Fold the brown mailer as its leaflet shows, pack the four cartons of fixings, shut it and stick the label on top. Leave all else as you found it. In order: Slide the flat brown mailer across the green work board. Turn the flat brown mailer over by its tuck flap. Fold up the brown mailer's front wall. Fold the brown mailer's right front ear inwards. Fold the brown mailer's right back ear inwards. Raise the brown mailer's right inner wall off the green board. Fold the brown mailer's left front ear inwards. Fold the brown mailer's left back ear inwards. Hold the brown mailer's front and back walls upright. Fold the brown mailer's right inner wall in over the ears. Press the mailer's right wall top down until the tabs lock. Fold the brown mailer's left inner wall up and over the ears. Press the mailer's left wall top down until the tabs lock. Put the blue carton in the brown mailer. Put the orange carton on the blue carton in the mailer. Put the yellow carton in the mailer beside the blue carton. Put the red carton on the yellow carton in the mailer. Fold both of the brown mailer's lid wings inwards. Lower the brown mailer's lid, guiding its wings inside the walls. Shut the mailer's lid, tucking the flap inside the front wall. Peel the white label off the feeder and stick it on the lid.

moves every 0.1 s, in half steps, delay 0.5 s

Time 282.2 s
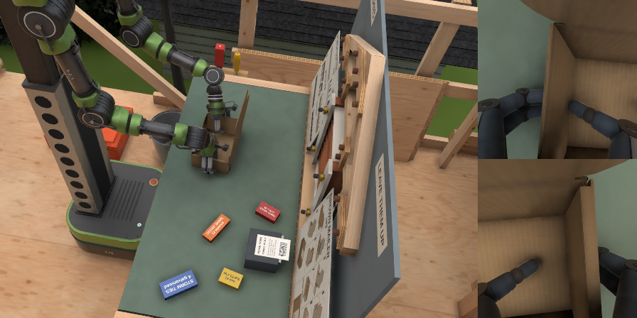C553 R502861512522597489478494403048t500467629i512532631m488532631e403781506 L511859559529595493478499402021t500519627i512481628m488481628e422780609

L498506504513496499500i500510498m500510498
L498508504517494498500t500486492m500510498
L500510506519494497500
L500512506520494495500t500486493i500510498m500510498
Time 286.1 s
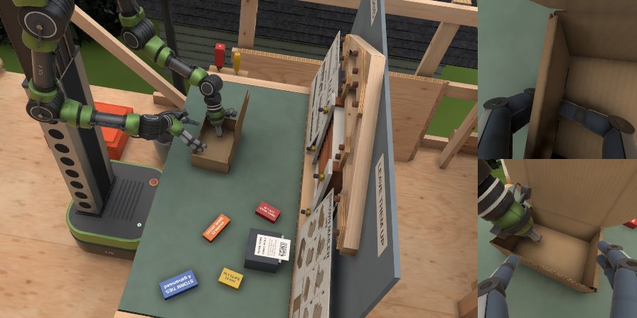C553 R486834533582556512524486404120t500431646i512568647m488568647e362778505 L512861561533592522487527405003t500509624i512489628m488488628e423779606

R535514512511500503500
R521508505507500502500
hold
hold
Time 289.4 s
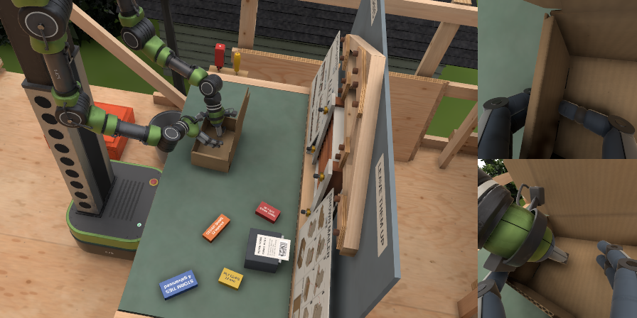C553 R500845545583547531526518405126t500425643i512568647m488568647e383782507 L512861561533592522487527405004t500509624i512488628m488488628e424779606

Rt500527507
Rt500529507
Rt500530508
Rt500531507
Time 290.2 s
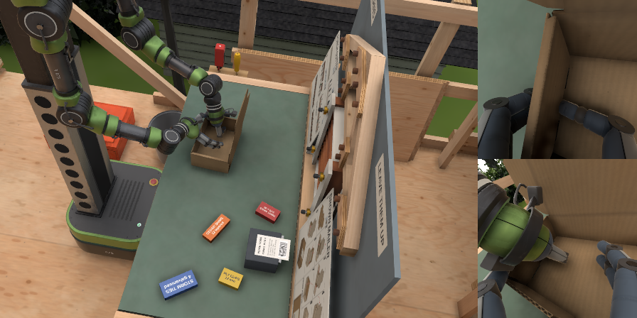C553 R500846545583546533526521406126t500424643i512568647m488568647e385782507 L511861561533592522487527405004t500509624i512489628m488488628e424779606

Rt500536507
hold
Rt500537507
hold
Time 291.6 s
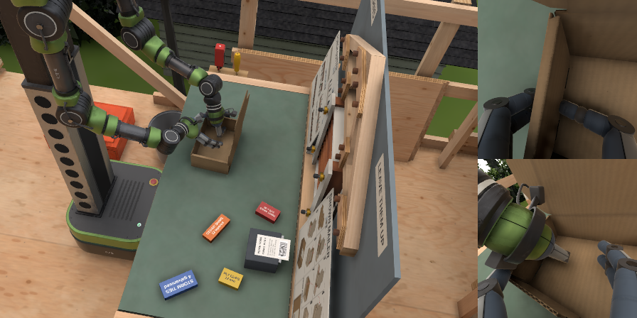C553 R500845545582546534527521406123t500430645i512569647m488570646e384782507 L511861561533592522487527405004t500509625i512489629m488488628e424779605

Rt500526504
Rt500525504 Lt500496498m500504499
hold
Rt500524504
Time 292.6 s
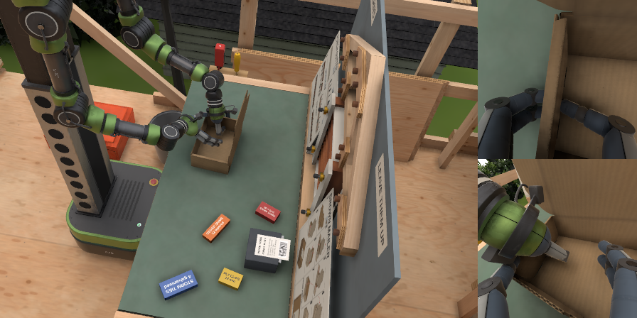C553 R499844546582547532528517405120t500432646i512569647m488570646e382782507 L511860561531594510482517403005t500511627i512489630m488489629e423780607

R501512501t500519504
R503502503
R503492506t500509502m500499500
R504482504479504497500t500503501i500497501m500496501
R503478503478504496500t500503500i500494502m500493502
R500480503t500493498i500499500m500499500
Rt500492497
Rt500493498
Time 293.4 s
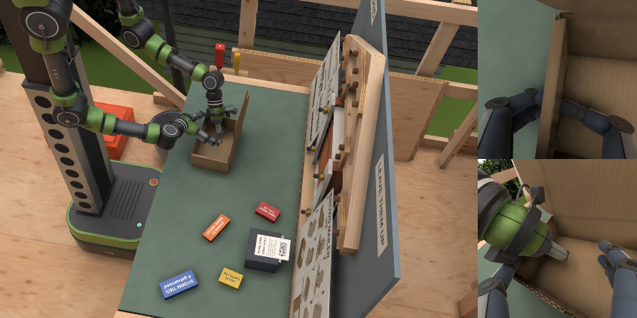C553 R499843546582549530527514405116t500437648i512569647m488570646e381782506 L511860561531594510482517403005t500510627i512489630m488489629e423780607

hold
hold
R500502500501500499500 Lt500497498i500503499m500503500
R500506500503500500500 L503504500t500499500i500501500m500501500
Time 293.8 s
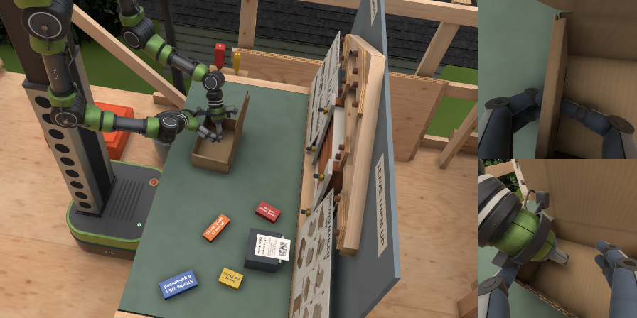C553 R500840547583550524525504403116t500434647i512567647m488566647e378781506 L512860561531595510482517403005t500510627i512489630m488489629e423780607

R500510500507502502500 Lt500501500i500499500m500499500
R500516500508502503500 Lt500502500i500498500m500498500
R500522500507500502500 Lt500503500i500497500m500497500
R499526499
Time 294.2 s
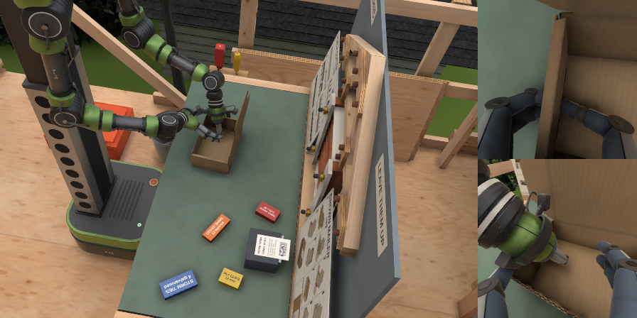C553 R500840547583550524525504403120t500431646i512568647m488568647e378781506 L512860561531595510482517403005t500510627i512489630m488489630e423780607

R497528497
R496532496 Lt500501500
R496532496t500503501
R495534497t500505502 Lt500499503i500504501m500503501
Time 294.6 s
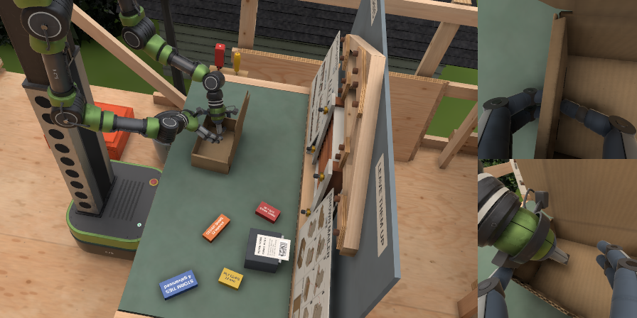C553 R500842547583550526525508403120t500431646i512568647m488568647e380782506 L512861561531595510482517403009t500512626i512487630m488487630e423780607

Rt500507503 Lm500504501
Rt500509503 Lt500498502i500505500m500504500
Rt500511504 Lt500502501i500503500m500505500
Rt500513504 Lt500498499i500503499m500502499
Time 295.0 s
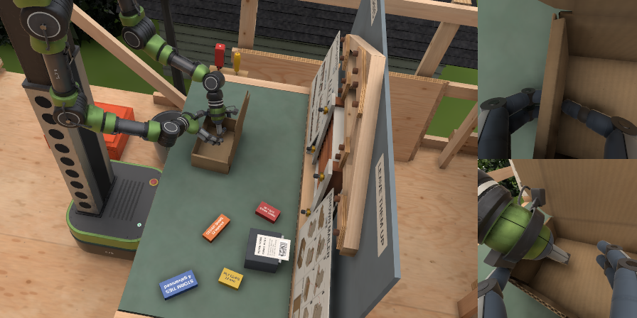C553 R501844546583548528525513404125t500425643i512568647m488568647e382782506 L512861561531594510482517403012t500514627i512485630m488485630e424779607

Rt500514504 Lt500493495i500506496m500505496
Rt500515505 Lt500487492i500509494m500508494
Rt500515505 Lt500487492i500510494m500509495
Rt500516505
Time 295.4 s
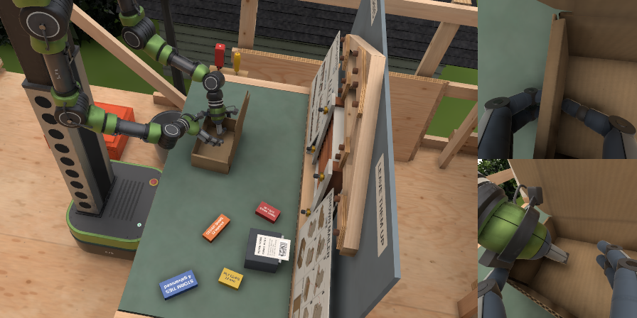C553 R501845546583548529525515404126t500425643i512568647m488568647e383782507 L512861561531594510482517403009t500514629i512488631m488488631e424779607

Rt500516505 Lm500509496
Rt500517505
Rt500518505
hold
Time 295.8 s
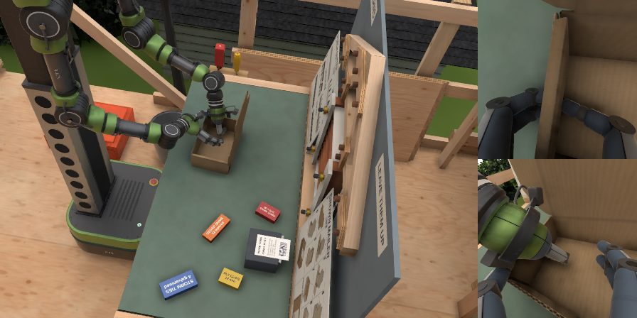C553 R501845546583548529525515404124t500426644i512568647m488568647e382782507 L512861561531594510482517403004t500511627i512490630m488490630e424780607

R495530497t500518505
R495534494t500519505
R495538494
R495540494t500520505
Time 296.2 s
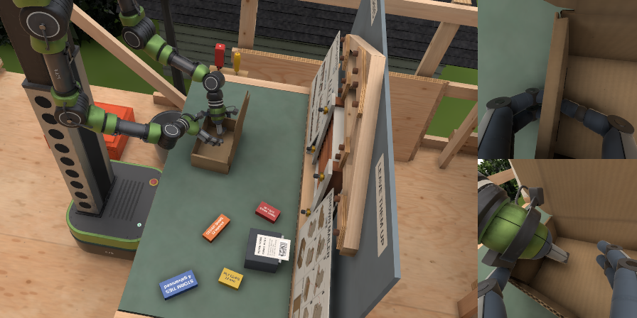C553 R501845546583548530525515404123t500428644i512568647m488568647e382782507 L512861561531594510482517403004t500511627i512490630m488490630e424779607

R495540494t500521505
hold
Rt500522505
Rt500523506
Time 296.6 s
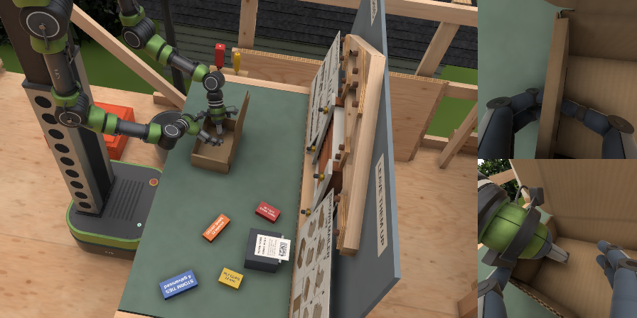C553 R501845546583547530526516405123t500428644i512568647m488568647e383782507 L512861561531594510482517403004t500511628i512490630m488490630e424779607

Rt500524506
hold
Rt500525506
R493536495t500524507i500502500m500502500
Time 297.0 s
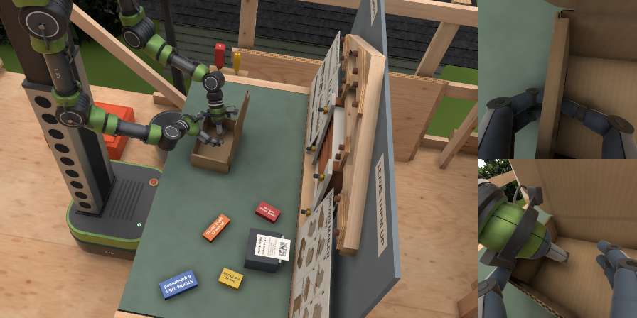C553 R501845546583547531526518405123t500427644i512568647m488568647e383782507 L512861561531594510482517403004t500511628i512490630m488490630e424779607

R493524498
R493510498
R494494503t500524506
R496480504480502499500t500520506i500502500m500502500 Lt500492495i500507497m500507497
R497472503476502497500t500517505 Lt500497498i500502499m500502499
R497470500473502494500t500511503 Lt500501500i500499500m500499500
R486470502469500493500t500500501 Lt500502500i500498500m500498500
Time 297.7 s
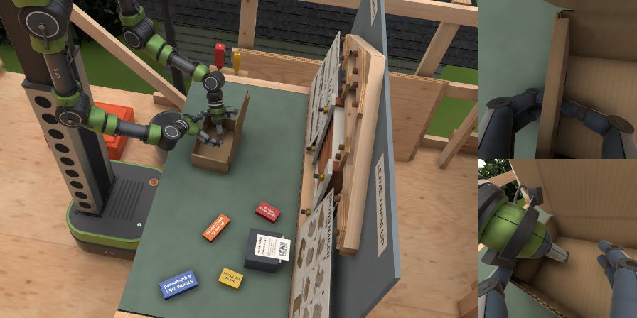C553 R500845546582548531526517405123t500430646i512570647m488570647e382782507 L512861561531594510482517403004t500511628i512490630m488490630e424780607

R473470506468500491500t500494499 Lt500503500i500497500m500497500
R456464502468500491500t500490498 L496498501t500504500i500496500m500496500
R445460496471500491500t500488496 L499494501t500513500i500487500m500487500
R437450481t500487495 L499482501t500513501
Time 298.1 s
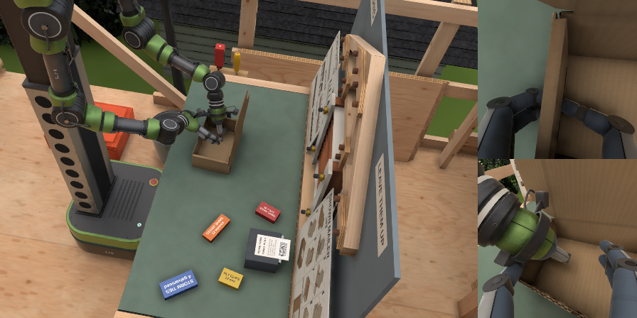C553 R500841547583551525525506403108t500446651i512572647m488572646e378782506 L512861561531595511482517403006t500512628i512489630m488490630e424780607

R439446471492500497500t500489496 L500468500t500509501
R456458475 L499440499
L499412499
L499388501
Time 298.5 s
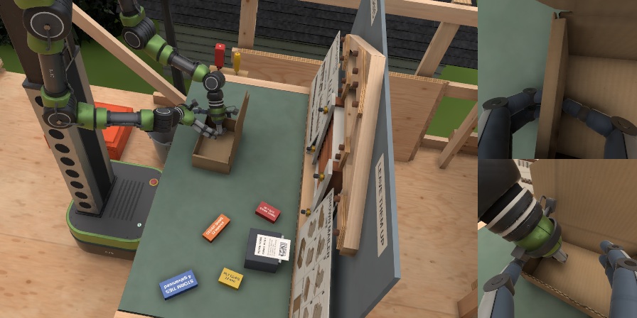C553 R493834546585550514525485404119t500436649i512572647m488572646e370780503 L512860561531595510482517403022t500520629i512482631m488482630e423780607

L499382501
L500414503
L499454501
hold
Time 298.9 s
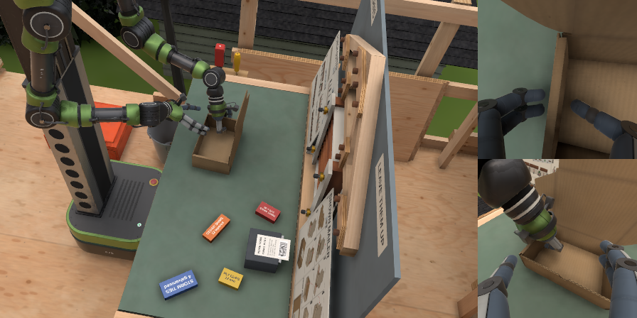C553 R486827543586550514525483405126t500427646i512572647m488572646e360778501 L512849561531594510482516403034t500527629i512475631m488475630e421780608

hold
hold
hold
hold
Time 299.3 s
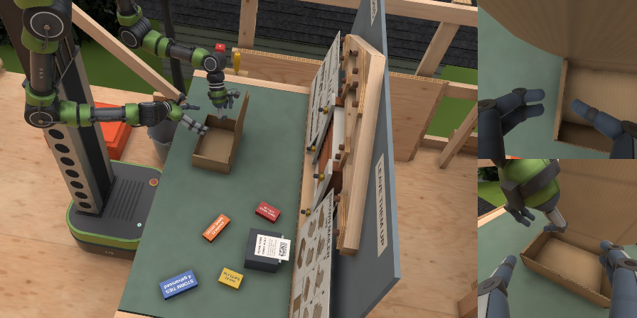C553 R486828543586550513525483405126t500427646i512572647m488572646e360778501 L512836561531595510482517403035t500527629i512475631m488475630e420780609

Lt500502502i500498502m500498502
Lt500513511i500488511m500488511
Lt500530517i500470517m500470517
Lt500541514i500462514m500462514
Lt500535507i500467507m500467507
Li500481501m500481501
Lt500510499i500488499m500488499
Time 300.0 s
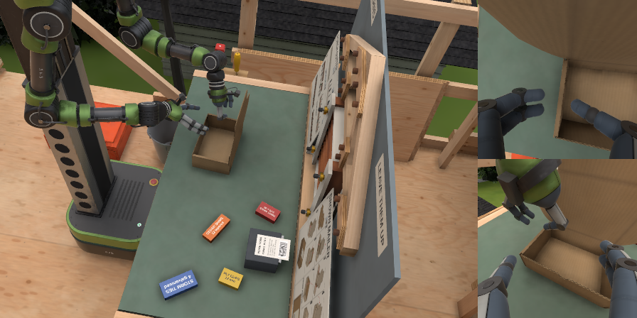C553 R486828543586550513525483405126t500427646i512572647m488572646e360778501 L512836561531595510482517403040t500530632i512472634m488472633e420780609

hold
hold
hold
Rt500499500m500501500
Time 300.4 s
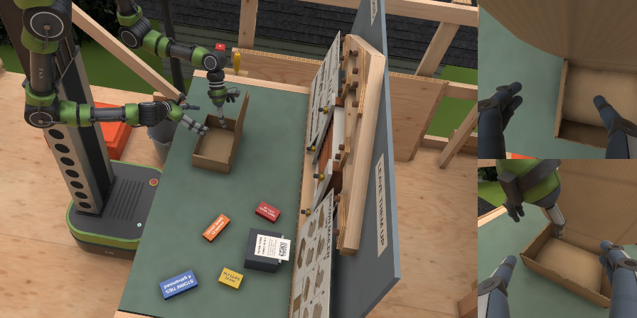C553 R486828543586550513525483405126t500427646i512572647m488572646e360778501 L512836561531595510482517403122t500571647i512432648m488432648e420780609

Ri500501500
Rt500498500i500502500m500502500
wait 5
R509496474500508503500 L504474507490500504500t500491500i500509500m500508500
R520490444504516507500 L511444512478500509500t500488500i500512500m500512500
R535484401506526513500 L520402522462500515500m500511499
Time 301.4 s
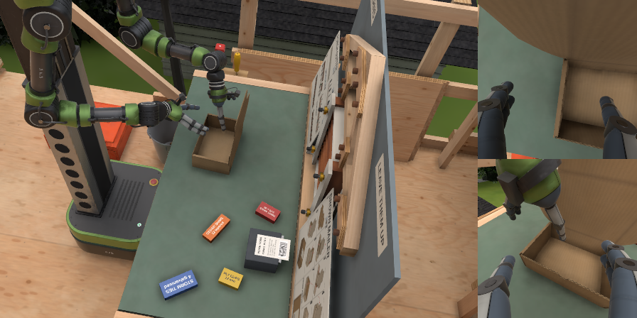C553 R486828543586550513525483405126t500425646i512574647m488574646e360778501 L512836561531595510482517403126t500576646i512426647m488426647e420780609

R542480371509534516500 L528370531449502518500t500491499i500510499m500510499
R545476349510538518500 L532350536441506518500t500490499i500510499m500511499
R541474342510540518500 L535344536440512514500t500489499i500511499m500513500
R536472339509540519500 L533342537440516508500t500489500i500512500m500513501
R529472337509540519500 L533342537440518502500t500488500i500511500m500506500
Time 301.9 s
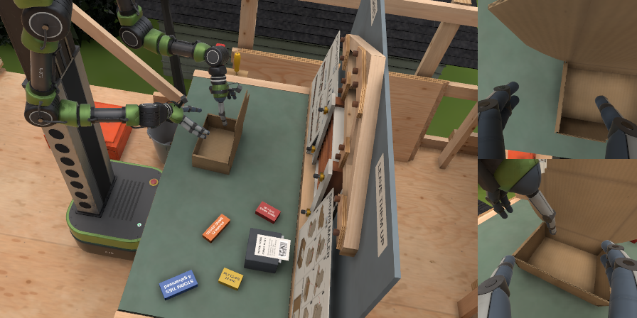C553 R489826534585553508518486403126t500425646i512574647m488574646e361778504 L514828562527596500482505402111t500565646i512437647m488437647e422780610

R522470335509542519500 L532342536441522497500t500494500i500506500m500506500
R515470334510542518500 L532344536442524490500t500495500i500505500m500504500
R506470333510542518500 L532344533446526484500
R501470333510542518500 L532350533447526480500t500491500i500508500m500507500
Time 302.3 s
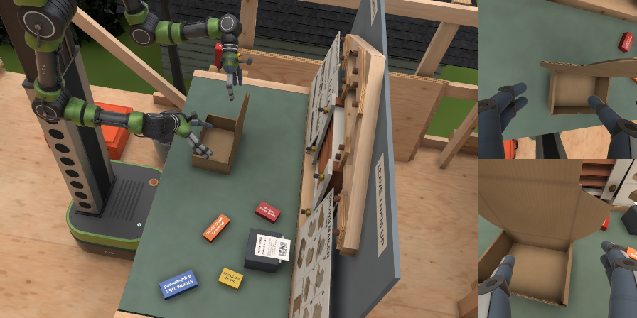C553 R497822504578563492494494400126t500425646i512574647m488574646e368780511 L521798568517590460476465410084t500552645i512451646m488452647e431778613

R493468334510542518500 L527372527457524479500t500497500i500503500m500503500
R488466334511542515500 L519404521468520483500t500499500i500499500m500501500
R481466335511542515500 L509442510482512489500t500503500i500497500m500498500
R474464336511542515500
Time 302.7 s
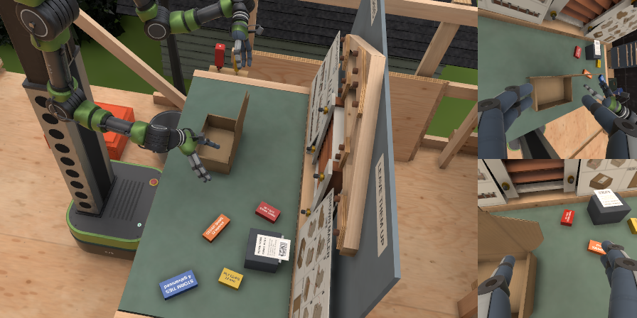C553 R500817475567571479471499404126t500425646i512574647m488574646e379781511 L526770573514571431461439431072t500546646i512457646m488456647e444773618

R466464337512542516500
R461462339512542516500
R453460343513542515500
R448460346512544513500
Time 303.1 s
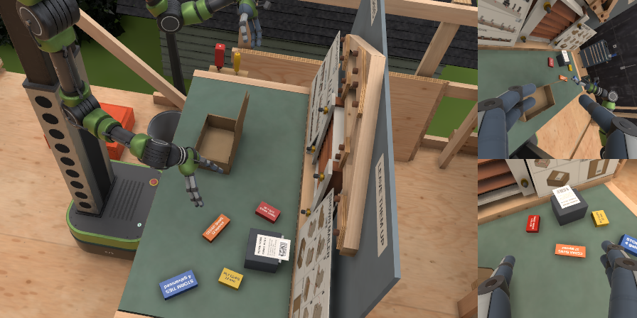C553 R498813449555578470451501413126t500425646i512574647m488574646e391782504 L530755577511556418449433446068t500543646i512458646m488459647e453768622

R442458348512544513500
R439458354512544513500
R443462377511538512500
R451470407508530509500
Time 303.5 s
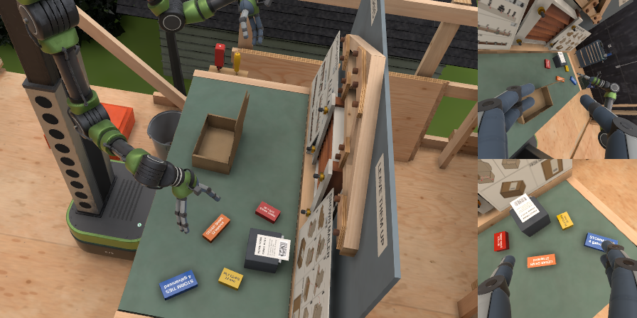C553 R490806417537586465429502430126t500425646i512574647m488574646e402779491 L530754576511555418448432447070t500544646i512457646m488458646e453768622

R469482447504518504500
R486490478
hold
hold
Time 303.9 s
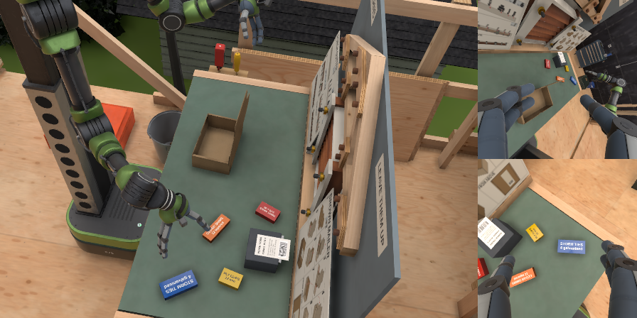C553 R480800393522591464413501450126t500425646i512574647m488574646e408774476 L530754576511556418449432447070t500544646i512457646m488458646e453768622

hold
hold
hold
R497498503 L496496501
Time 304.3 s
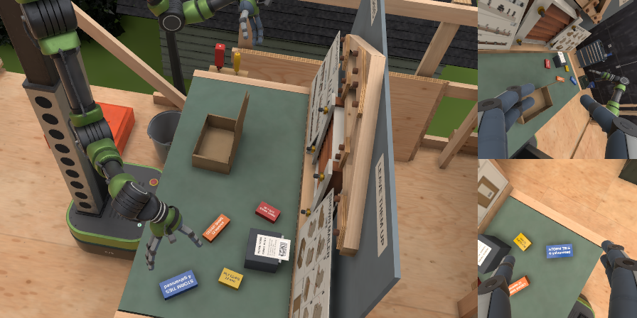C553 R477798388519592464411500455126t500425646i512574647m488574646e409772471 L530754576511556418449432447070t500544646i512457646m488458646e453768622

R497496503 L494496503
hold
R497496503
hold
hold
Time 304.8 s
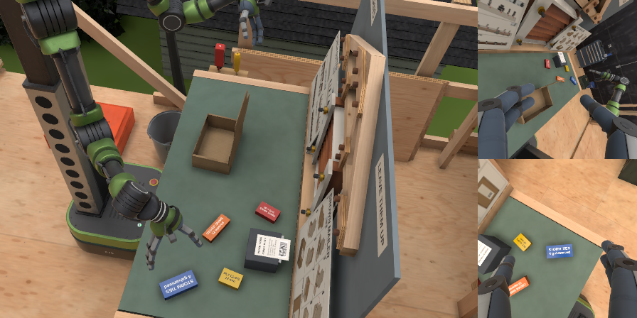C553 R477798388518591464411500455126t500425646i512574647m488574646e409772471 L530754576511556418449432447070t500544646i512457646m488458646e453768622

hold
R497502503 L497502503
R497510503e501510499 L497510503e503510500
R497522503e501524499 L497524503e503524500
R499536501e503540497 L499538501e503540500
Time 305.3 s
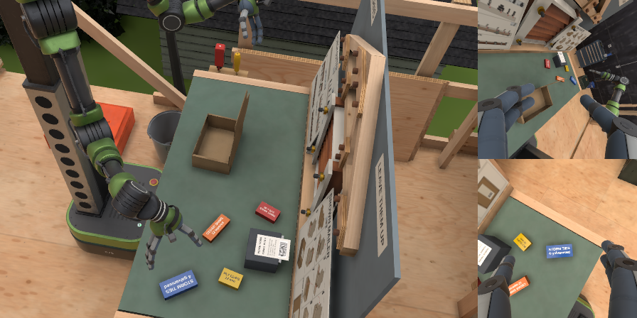C553 R477798388519591464411500455126t500425646i512574647m488574646e409772471 L530754576511556418449432447070t500544646i512457646m488458646e453768622

R499548501e501548499 L499550501e503548500
R499560501e501552501 L499560501e499552499
R499562501e501552501 L497562503e497552500
R499558501e501550501 L497558503e500552500
R497548503e501550499 L497550503e503550500
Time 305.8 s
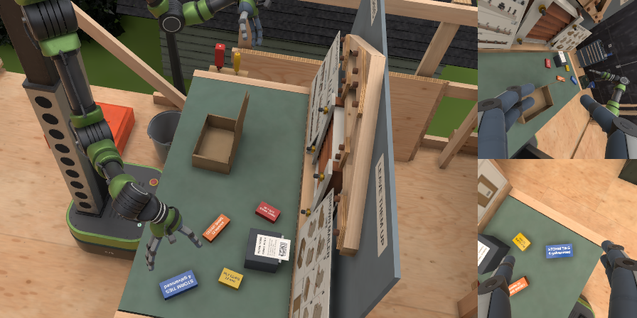C553 R477803388519591464411500455126t500425646i512574647m488574646e409776471 L530759576511556418449432447070t500544646i512457646m488458646e453772622

R497546503e501550499 L497548503e503550500
R497548503e501550499 L499548501e503550500
R499550501e501550499 L499550501e503550500
R499550501e501550499 L499550501e503550500
